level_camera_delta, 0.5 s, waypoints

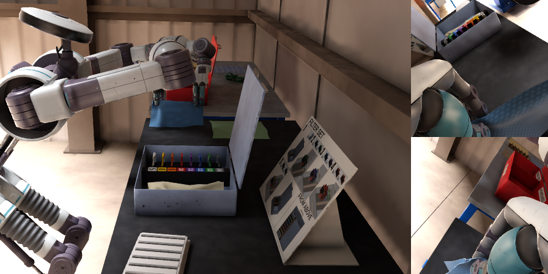R -199 555 2008, 0 100 -1, -4 1 100, 0, tips 22 53 151, 25 71 155, 6 63 152. L -15 555 2006, -1 100 0, -2 0 100, 0, tips 24 -51 152, 33 -68 154, 6 -69 152. Base. Camera 1535, 1 34 94, 100 -3 0

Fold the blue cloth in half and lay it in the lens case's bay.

R505460480500500500500t503527488i504477491m501496498 L505460485500500500500t502472487i496520491m500505498 B500500500
